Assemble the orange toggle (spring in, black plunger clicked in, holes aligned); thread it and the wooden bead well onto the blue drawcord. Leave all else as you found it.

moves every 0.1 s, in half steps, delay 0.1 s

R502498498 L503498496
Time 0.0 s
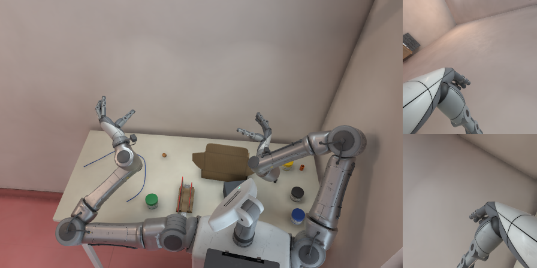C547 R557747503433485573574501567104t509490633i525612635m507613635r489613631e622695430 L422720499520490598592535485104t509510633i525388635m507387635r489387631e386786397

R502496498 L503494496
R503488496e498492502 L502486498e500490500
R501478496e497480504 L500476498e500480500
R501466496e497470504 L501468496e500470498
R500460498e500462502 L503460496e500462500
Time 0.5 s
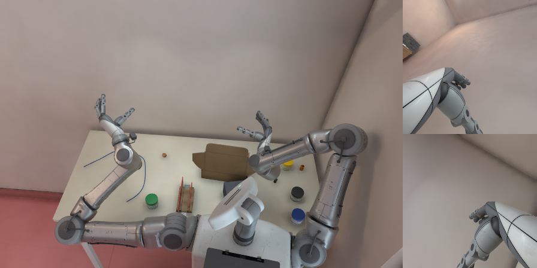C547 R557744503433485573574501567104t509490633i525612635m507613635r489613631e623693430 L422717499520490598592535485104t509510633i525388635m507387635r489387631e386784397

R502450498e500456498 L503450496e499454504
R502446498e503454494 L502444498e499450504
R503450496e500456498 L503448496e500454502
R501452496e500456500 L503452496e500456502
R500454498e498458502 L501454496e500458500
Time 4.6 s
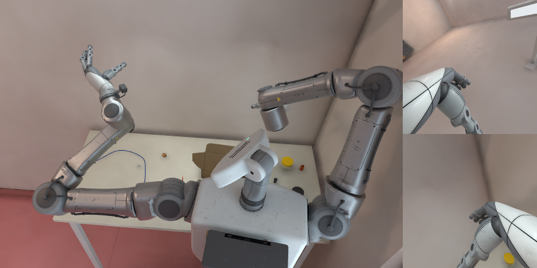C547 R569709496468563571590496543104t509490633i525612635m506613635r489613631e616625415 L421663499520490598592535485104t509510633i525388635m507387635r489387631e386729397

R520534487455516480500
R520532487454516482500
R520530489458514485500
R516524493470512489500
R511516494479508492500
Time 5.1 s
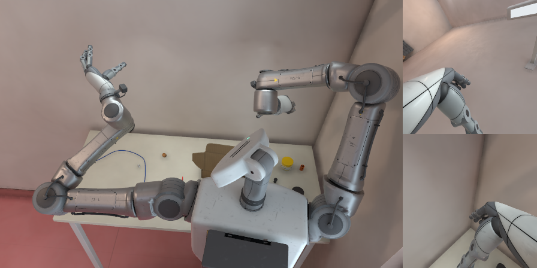C547 R575719492491590543595495531104t509490633i525612635m506613635r489613631e614629422 L421663499520490598592535485104t509510633i525388635m507387635r489387631e386729397

R507506495
hold
R503498496500500500500
hold
B499500500
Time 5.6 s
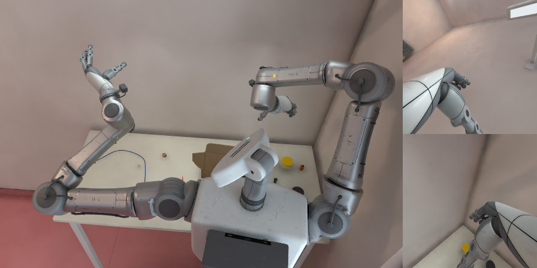C547 R577722492495594535596494528104t509490633i525612635m506613635r489613631e613631425 L422663499520490598592535485104t509510633i525388635m507387635r489387631e386729397

B493501499
B481504496
B466507493
B454510491
B445511490
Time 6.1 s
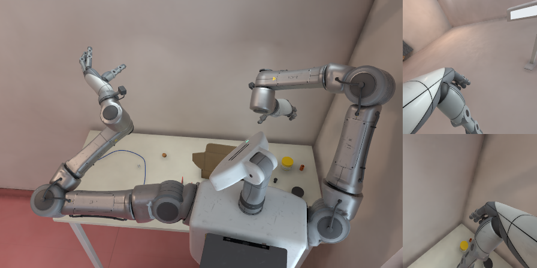C547 R576722486496594534596494527104t509490633i525612635m506613635r489613631e611630417 L421663495521491597592535484104t509510633i525388635m507387635r489387631e383729392

B439513489
B438513488
B440513488
B445511489
B454510491
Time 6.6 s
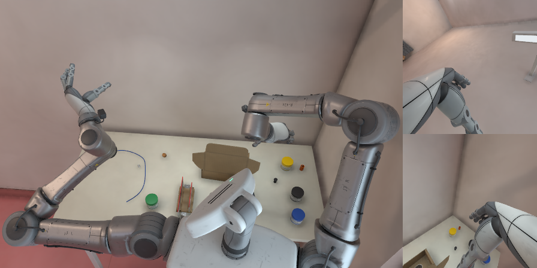C547 R567721454497594535597494523104t509490633i525612635m506613635r489613631e600631385 L412662469525490596592535480104t509510633i525388635m507387635r489387631e371729370

B465507493
B478504496
hold
hold
hold
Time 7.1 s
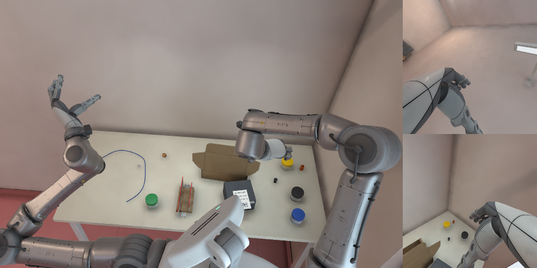C547 R562721438498594535597494521104t509490633i525612635m506613635r489613631e594631369 L408662456527490596591535478104t509510633i525388635m507387635r489387631e365729358

hold
hold
hold
hold
hold
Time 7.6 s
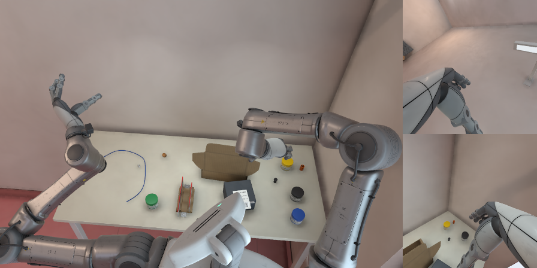C547 R562721439498594535597494521104t509490633i525612635m506613635r489613631e594631369 L408662457527490596591535478104t509510633i525388635m507387635r489387631e365729358

hold
hold
hold
Ri499500500m500497500
Ri497500500m499479497r499486501
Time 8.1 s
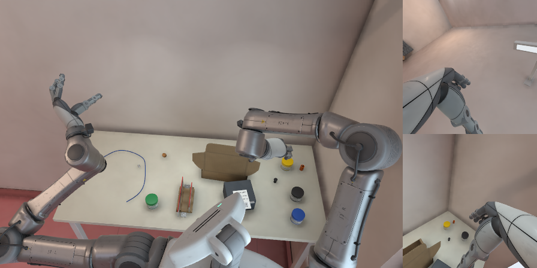C547 R562722439498594535598494521104t509490633i525612635m506613635r489613631e594631369 L408663457527490596591535478104t509510633i525388635m507387635r489387631e365729358

Ri494500500m499449481r499458493
Ri493500499m500442455r500436464
Rm501461452r501449445
Rm501486467r502475454
hold
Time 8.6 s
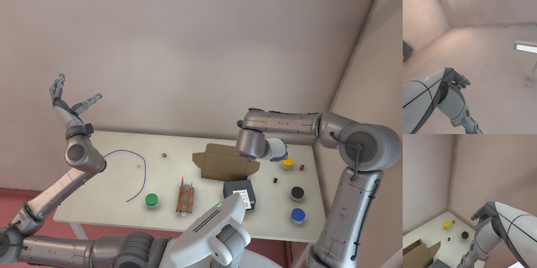C547 R562722439498594535598494521075t509490633i517612634m506550594r488547597e594631369 L408663457527490596591535478104t509510633i525388635m507387635r489387631e365729358

Rm500499496r501499493
Rr500501495
hold
hold
hold
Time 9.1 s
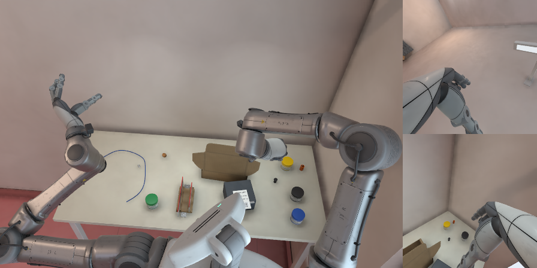C547 R562722439498594535597494521074t509490633i517612634m506547581r489543572e594631369 L408663457527490596591535478104t509510633i525388635m507387635r489387631e365729358

hold
Lm500501500
Li497500500m499516499r500509501
Li494500500m498543486r499540495
Li493500500m500558461r500566467
Li495500500m501545450r500555446
Li497500500m502520462r502526452
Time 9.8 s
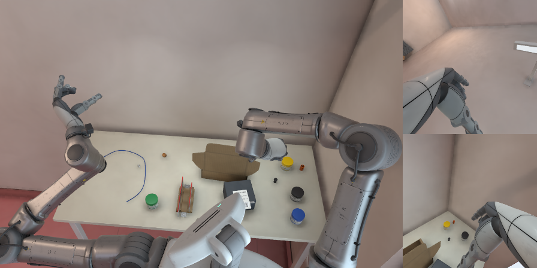C547 R562722439498594535597494521074t509490633i517612634m506547581r489544571e594631369 L408663457527490596591535478079t509510633i518388634m505442608r487445612e365729358

Lm501505483r501504474
Lm500501495r501500491
Lr500500495
Lm500500499
hold
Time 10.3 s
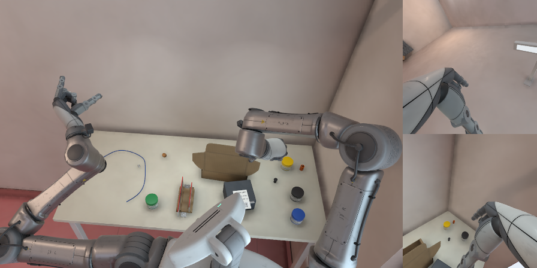C547 R562722439498594535597494521074t509490633i517612634m506547581r489544571e594631369 L408663457527490596591535478073t509510633i516389635m506453581r489457572e365729358

hold
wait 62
R513510517490504500500t500503501i499495502
R528522539480506499500t501506501i500490502
R545542567470504497500t502509500i500487501
R559558583466498496500t502510500i500488500
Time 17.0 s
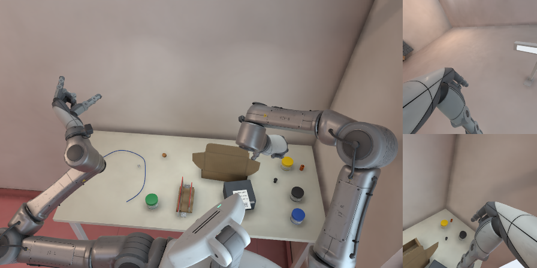C547 R566725444500597526598495519065t509495634i516604636m506547581r489544571e595634374 L408662457527490596591535478073t509510633i516389635m507453581r489457571e365729358

R568568587466492496500t502510500i500491498
R570570585470484495500t502510498i500491495e515578568
R573572580475478494500t502510495i500491492e512576561
R572572578479474494500t503510491i500491490e510580557
R572576576481472493500t502510490i500491493e511582551
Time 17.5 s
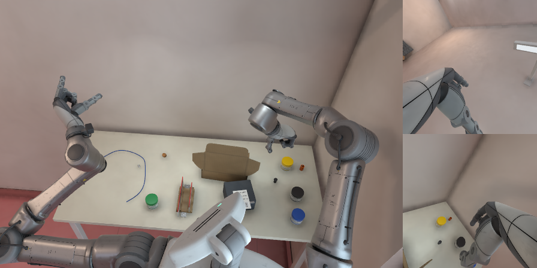C547 R583743466504600497595497532039t512512631i517587629m506547581r489544571e599653392 L408663457527490596591535478073t509510633i516389635m507453581r489457571e365729358

R574578574483470491500t502510493i500490496e510586548
R575580572485464491500t502509497i501495499e508586546
R571584567486460489500t501507499i500497500
R569586559486454487500i501497500
R564586550486450485500t500501501i500499500
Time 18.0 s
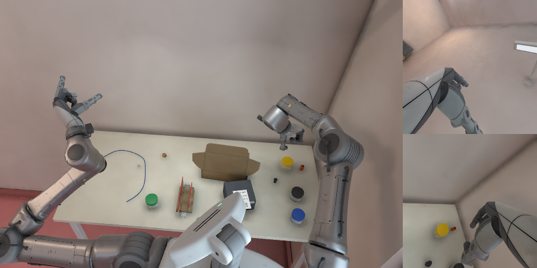C547 R602765485515597482581498559021t515525622i517577624m506547581r489544571e602675404 L408663457527490596591535478073t509510633i516389635m507453581r489457571e365729358

R559584537489448484500t499501500i501490497m500500498r500500499
R550580525493446484500i500499500m500500499r500499500
R540576513494444487500t500504499i500498500r500499500e535552500
R534572504494446487500t500502500i499503501m500500501r500500501e537548496
R527562495496450487500r500501500
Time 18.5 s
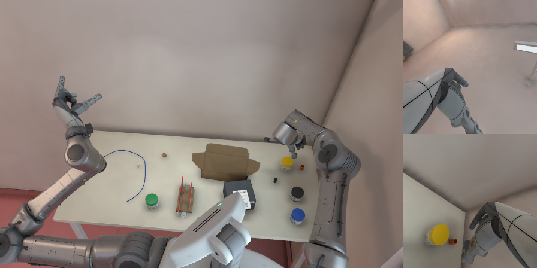C547 R616786493536592483545498589016t516528622i518572623m506547579r489543571e607692407 L408663457527490596591535478073t509510633i516389635m507453581r489457571e365729358

R520552491498456489500e528524493
R512534490499468492500e526518490
R504518490501482496500e521518494
R501506494e509510497
R503500496502498500500
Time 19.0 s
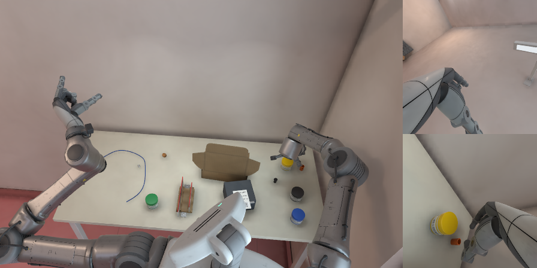C547 R620796492547588494517498598016t516528622i517574623m506547580r489544571e614698405 L408663457527490596591535478073t509510633i516389635m507453581r489457571e365729358

hold
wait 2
R500498498
R503506496
R509520495
R519538495
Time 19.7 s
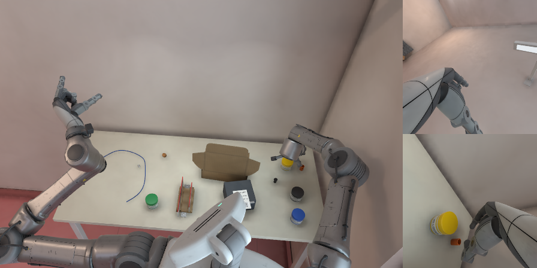C547 R620797492547588494517497599016t516528622i517574623m506547580r489544571e615698405 L408663457527490596591535478073t509510633i516389635m507453581r489457571e365729358

R527554495
R526554492500498500500
R522544492
R515530495
R513520494500500500500
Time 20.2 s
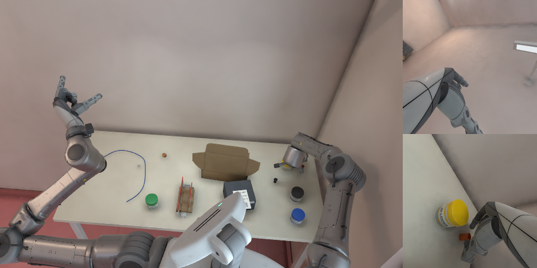C547 R625809491547588494516498599016t516528622i517574623m506547580r489544571e616707405 L408663457527490596591535478073t509510633i516389635m507453581r489457571e365729358

R509512495
R505506497
hold
hold
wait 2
R501496496
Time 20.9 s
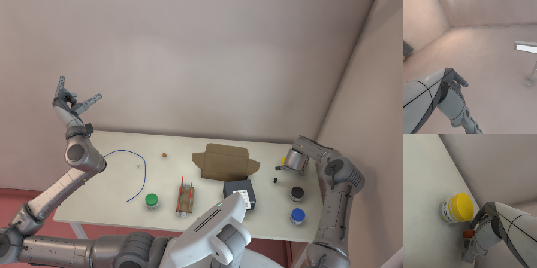C547 R627812491547588494516498599016t516528622i517574623m506547580r489544571e616710405 L408663457527490596591535478073t509510633i516389635m507453581r489457571e365729358

hold
R501496496
R501498496
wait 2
R504500499t500503500i500497500
R506502499t501505500i501496500
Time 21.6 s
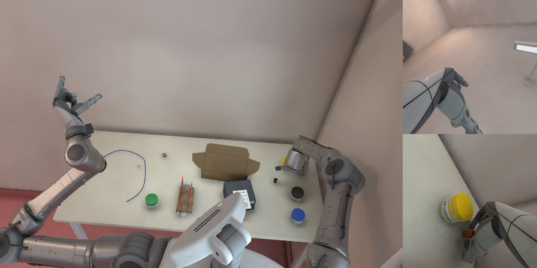C547 R627812491547588494516498599016t516528622i517574623m506547580r489544571e616709405 L408663457527490596591535478073t509510633i516389635m507453581r489457571e365729358

Rt501505500i501496500
R502498498t501505500i501495500
Rt501505500i500496500
Rt501505500i500496500
Rt501505500i500495500
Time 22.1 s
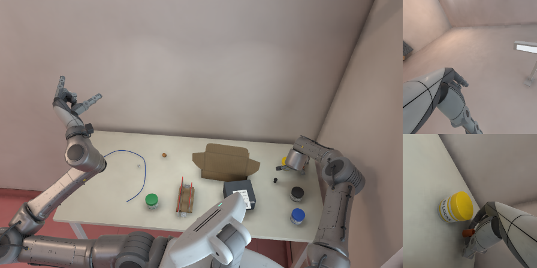C547 R628812491547588494516498599006t517535622i519568623m506547580r489544571e617710405 L408663457527490596591535478073t509510633i516389635m507453581r489457571e365729358

Rt500501499i500498499
Rt500502499i500497498m500500497r500500497
hold
Rt501505499i501496499m500500496r500500497
Rt500505499m500500497r500500497
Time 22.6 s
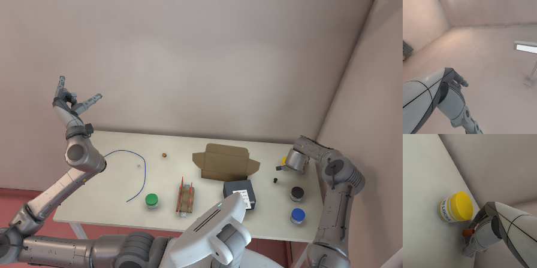C547 R628812491547588494516498599004t517536622i518566623m507547578r489544569e617710405 L408663457527490596591535478073t509510633i516389635m507453581r489457571e365729358

R500488498m500500497r500500497
R500478498t500504499i500495498m500500497r500501497
R500464502500502500500t500504499m500501498
R496456510t500504499m500501498r500501498
R491436527500506500500
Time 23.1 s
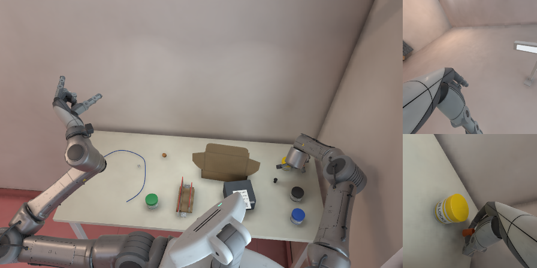C547 R628808492547588494517498599003t517537622i518566624m507547573r489545565e617707405 L408663457527490596591535478073t509510633i516389635m507453581r489457571e365729358

R488418545500510500500
R483406552500514500500
R477402549500514500500
R478394533500514498500
R481392515500514498500
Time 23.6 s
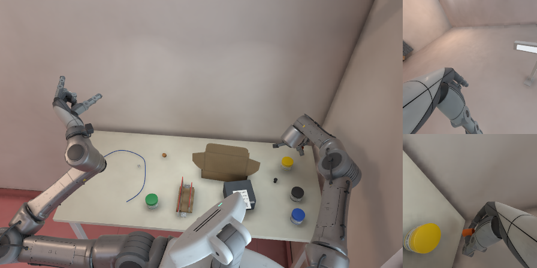C547 R624788503546588489526498597004t517537622i518566624m507548572r489545564e611703407 L408663457527490596591535478073t509510633i516389635m507453581r489457571e365729358

R484392501502514498500
R485404493500512500500
R489430492500510500500
R495458495
R499480496
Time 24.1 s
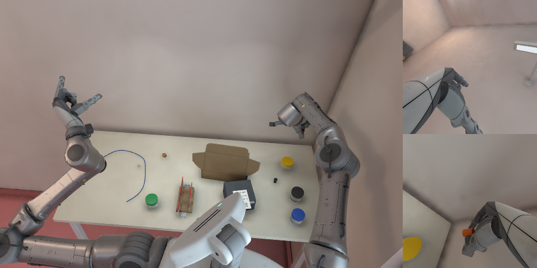C547 R619763504545588485536498593004t517537622i518566624m507548572r489545563e606691407 L408663457527490596591535478073t509510633i516389635m507453581r489457571e365729358

hold
hold
hold
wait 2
L502500498
L503506505496500501500e501504508
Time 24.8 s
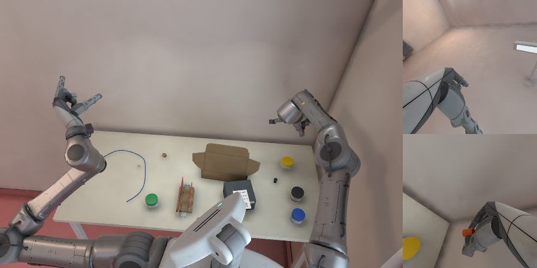C547 R619761504545588484537498593004t517537622i518566624m507548572r489545564e606689407 L408663457527490596591535478073t509510633i516389635m507453581r489457571e365729358

Rt500504499 L504516511492502501500e503512515
Rt500504499 L505526519490504500500e507518519
Rt499504499 L509534528486504502500e506520523
Rt499504499 L516544535481506505500e509522530
Rt499504499 L525552541479510506500e514532539
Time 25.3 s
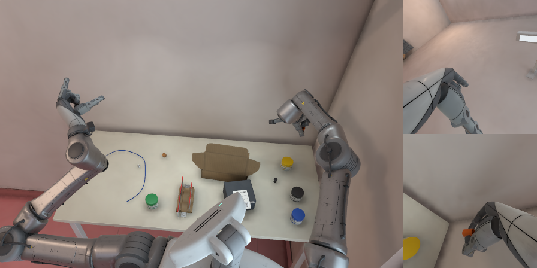C547 R619761504545588484537498593004t517537622i518566624m507548572r489545564e606689407 L409669462529498596590534474073t509510633i516389635m507453581r489457571e366733362

Rt499504499 L536560549476514508500e518536548
Rt499504499 L550566553472518509500e521534554
Rt499504499 L565570556472522511500e526532561
Rt499504499 L582572555471526515500e531530568
Rt499504498 L603574552470532519500e539528578
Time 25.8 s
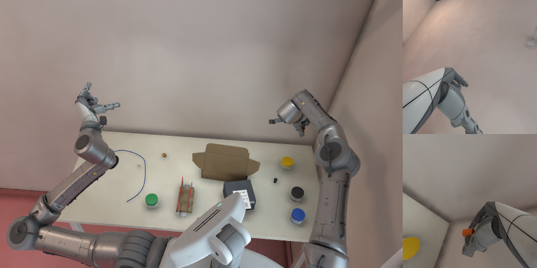C547 R619761504545588484537498593004t517537623i518566623m507548572r489545564e606689407 L420686476540521589583532455073t509510633i516389635m507453581r489457571e371741374

Rt499504498 L622572548472538523500e544524583
Rt499504499 L639566541475544526500e550518588
Rt499504499 L653560531476550530500e553510591
Rt499504499 L668556517480556533500e564500597
Rt499504499 L677550500484558536500e569494595
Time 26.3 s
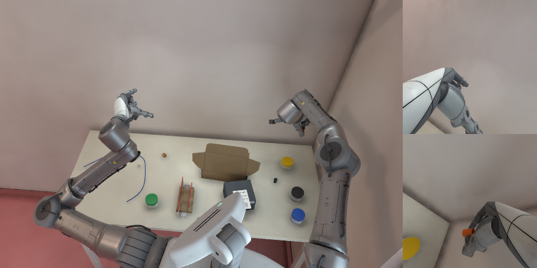C547 R619761504545588484537498593004t517537622i518566623m507548572r489545564e606689407 L453706488559551562555532422073t509510633i516389635m507453581r489457571e382747396

Rt499504499 L679544485487562538500e571484594
Rt499504499 L680538469493564539500e576474590
Rt499504499 L674534455497566540500e575468584
Rt499504499 L660532443499564540500e578460579
Rt499504499 L646528434501562541500e579452573
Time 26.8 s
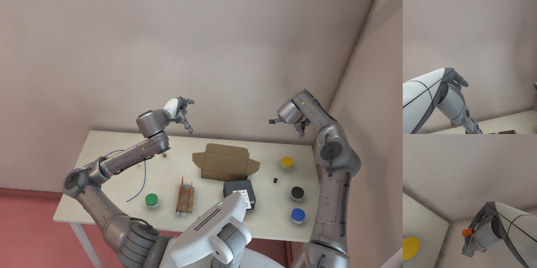C547 R619761504545588484537498593004t517537622i518566623m507548572r489545564e606689407 L499720483559578522494532405073t509510633i516389635m507453581r489457571e401741420

Rt499504499 L628524429505560539500e573448561
Rt499504499 L612524428508558538500e568446552
Rt499504499 L594522429508554536500e569444547
Rt499504499 L576522434507548532500e561446537
Rt499504499 L563518442507542528500e554448530
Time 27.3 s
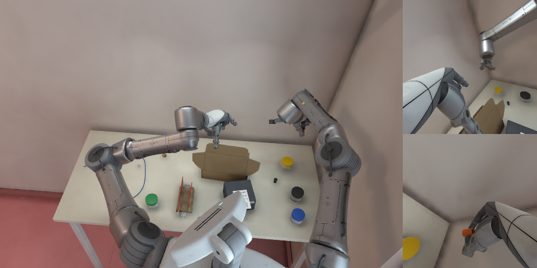C547 R619761504545588484537498593004t517537623i518566623m507548572r489545564e606689407 L530728466533594501438522424073t509510633i516389635m507453581r489457571e419727436

Rt499504499 L547516449508536526500e547452522
Rt499505498 L536514458506530521500e541460519
Rt499505498 L526510466505524517500e534466514
Rt499504499 L517510474504518513500e525480510
Rt499504499 L511500484503510509500e517484507
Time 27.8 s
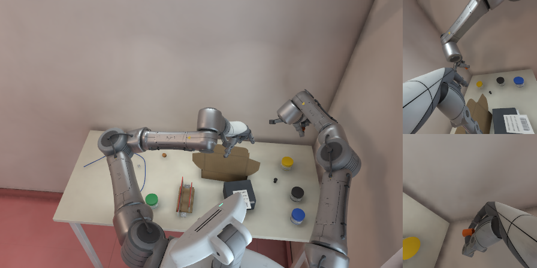C547 R619761503545588484537498593004t517537622i518566623m507548572r489545564e606690407 L541734454511599500415509448073t509510633i516389635m507453581r489457571e430715442

Rt499504499 Le508494503
Rt499504499 L501498494500502500500
Rt499504499
Rt499504499
Rt499504499 L500498498
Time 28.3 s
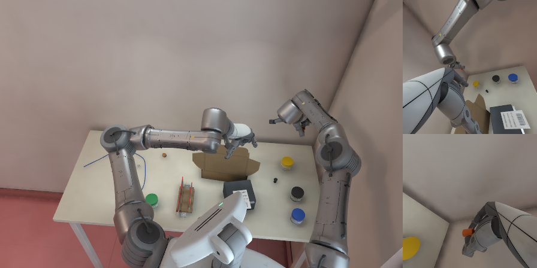C547 R619761504545588484537498593004t517537622i518566623m507548572r489545564e606689407 L543734453507600500412506453073t509510633i516389635m507453581r489457571e432713443

Rt499504499
Rt499504499
Rt499504499 L501496496
Rt499505498
Rt499505498
Rt499504499
Rt499504499
